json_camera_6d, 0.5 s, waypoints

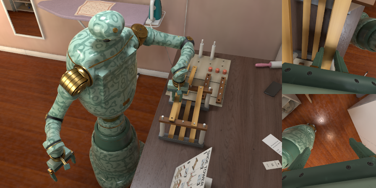R -376 373 1336, 3 72 70, -60 57 -56, 110. L 206 30 1556, 3 72 70, -96 -17 22, 29. Base. Camera 1305, -3 -72 -70
{"right": {"position": [-0.376, 0.373, 1.336], "rotation": [0.802, 0.398, -0.445, -0.596, 0.573, -0.563], "gripper": 0.110}, "left": {"position": [0.206, 0.030, 1.556], "rotation": [-0.275, 0.675, -0.685, -0.961, -0.172, 0.216], "gripper": 0.029}, "base": [0.000, 0.000, 0.000]}

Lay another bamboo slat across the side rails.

{"right": {"position": [-0.376, 0.373, 1.336], "rotation": [0.802, 0.397, -0.445, -0.596, 0.573, -0.563], "gripper": 0.110}, "left": {"position": [0.206, 0.038, 1.565], "rotation": [-0.274, 0.675, -0.686, -0.961, -0.171, 0.216], "gripper": 0.019}, "base": [0.000, 0.000, 0.000]}
